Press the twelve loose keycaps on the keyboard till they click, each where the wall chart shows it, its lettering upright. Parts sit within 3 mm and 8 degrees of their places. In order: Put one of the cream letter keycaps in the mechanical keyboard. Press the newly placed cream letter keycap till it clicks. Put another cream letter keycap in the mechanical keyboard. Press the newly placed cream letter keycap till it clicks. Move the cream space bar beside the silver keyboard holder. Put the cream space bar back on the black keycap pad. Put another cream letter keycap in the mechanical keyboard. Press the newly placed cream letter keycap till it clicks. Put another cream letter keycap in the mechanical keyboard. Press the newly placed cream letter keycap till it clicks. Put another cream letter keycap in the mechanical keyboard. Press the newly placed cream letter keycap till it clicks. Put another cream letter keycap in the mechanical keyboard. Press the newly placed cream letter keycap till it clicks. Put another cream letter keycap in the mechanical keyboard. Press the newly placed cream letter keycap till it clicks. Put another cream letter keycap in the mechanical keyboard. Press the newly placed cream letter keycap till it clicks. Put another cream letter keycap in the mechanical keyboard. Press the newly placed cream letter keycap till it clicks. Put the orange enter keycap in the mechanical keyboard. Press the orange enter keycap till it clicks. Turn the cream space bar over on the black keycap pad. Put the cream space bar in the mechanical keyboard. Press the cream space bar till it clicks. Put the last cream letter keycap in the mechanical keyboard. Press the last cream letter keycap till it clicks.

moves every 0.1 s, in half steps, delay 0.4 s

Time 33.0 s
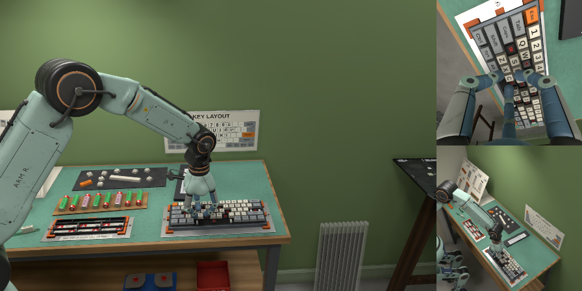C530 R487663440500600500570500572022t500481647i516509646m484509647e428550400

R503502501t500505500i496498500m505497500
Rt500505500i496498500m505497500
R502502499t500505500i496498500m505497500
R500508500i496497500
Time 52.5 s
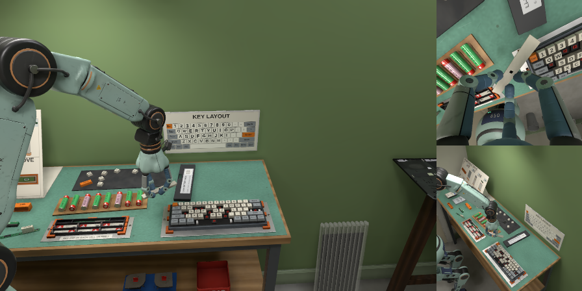C530 R451653455500600500564500424019t500479647i513509647m486509646e408541399

R499524592501438502500
R499544585500450500500
R498560572502464499500
R497556543503482501500
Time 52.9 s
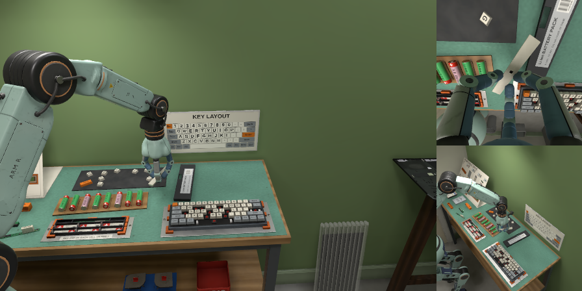C530 R451654475500600499594500466019t500479647i513509647m486509646e412550410

R501548516503494501500
R501530502
R499512498
R500504500
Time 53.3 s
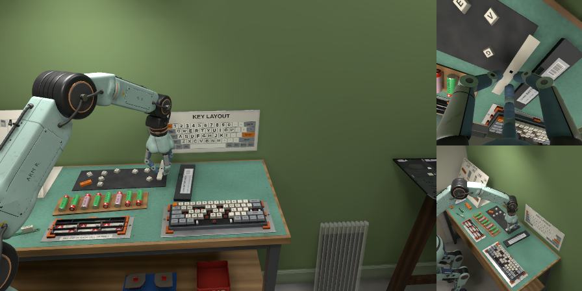C530 R450663494500600499600500504019t500479647i513509646m486508646e415565423

hold
hold
hold
hold
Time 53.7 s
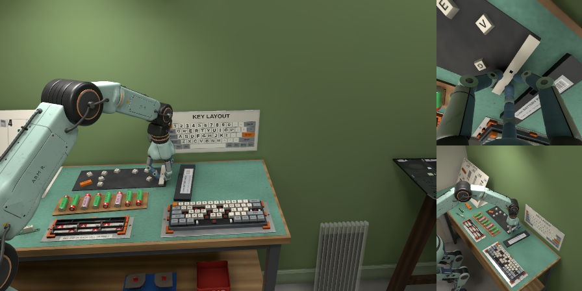C530 R450670496500600500600500507019t500479647i513509646m486508646e416569426

R500502500
hold
hold
Rt500505498i498496499m500497500
Rt500502500i499499500m500499500
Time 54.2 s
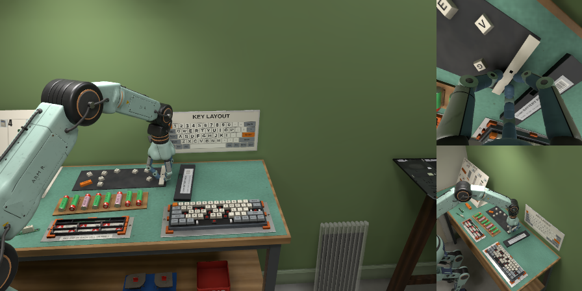C530 R450670496500600500600500507019t500479647i513509646m486508646e416569426

Rt500499500i501501500m499501500
Rt500497500i503501500m497501500
Rt500494500i505502500m495502500
Rt500494499i509504499m493503500
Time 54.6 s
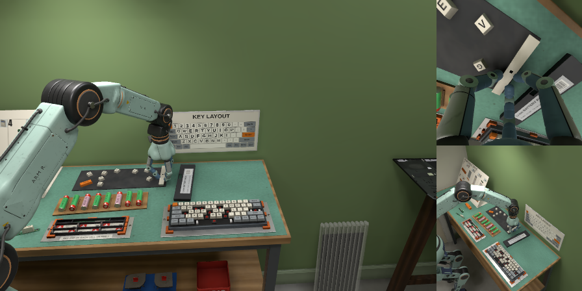C530 R450670496500600500600500506020t500479647i513509647m486508646e416569426

Rt500494500i510504500
Ri507502500m497502501
Rt500501500i502500501
Ri499499500
